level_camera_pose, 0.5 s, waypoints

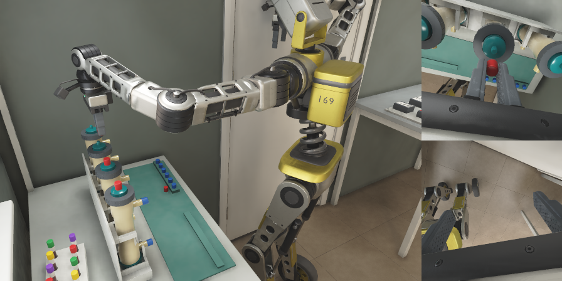R 300 277 1405, 2 100 7, 47 -7 88, 110. L -317 413 819, 1 100 1, -49 0 87, 15. Base. Camera 1503, 0 48 88, 100 -1 0
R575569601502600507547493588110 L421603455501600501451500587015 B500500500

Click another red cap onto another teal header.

L418604453500600500453499588000
